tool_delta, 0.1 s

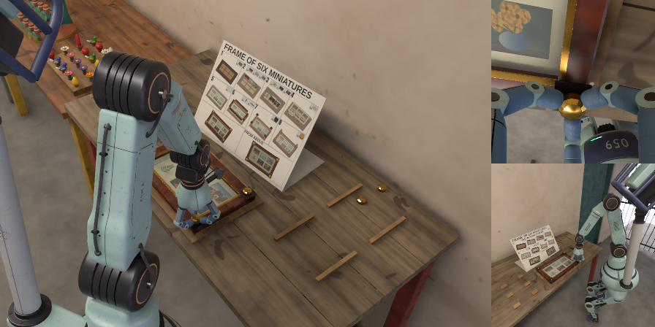R -119 1031 861, 0 100 0, 29 1 -96, 20, tips 0 -19 132, 16 8 132, -15 8 132. Base. Camera 1075, 1 69 72, 100 -1 0

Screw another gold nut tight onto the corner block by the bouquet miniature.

R500500499500500543485t500504498i495497497m506497496
